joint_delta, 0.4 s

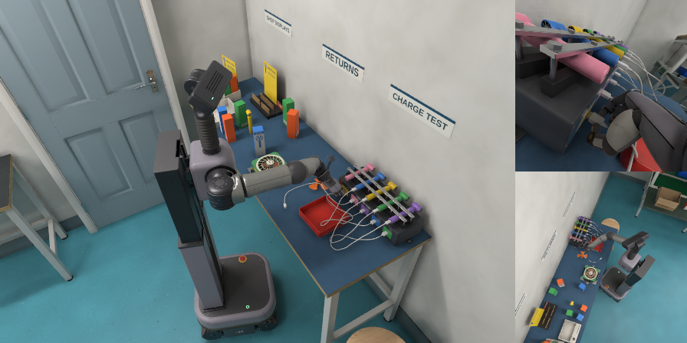R joints 90 -9 48 64 67 76 -15, 584 45 33, 42 10 -90, 33 -94 5, 5, tips 14 26 91, 15 49 92, 6 38 53, -8 36 47. Torso joints 772. Base. Camera 165 -1030 1260, 3 73 -69, 99 -12 -9

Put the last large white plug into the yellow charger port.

R486482497467492508536495t501514493i503486491m500500500r500500500 B500500500
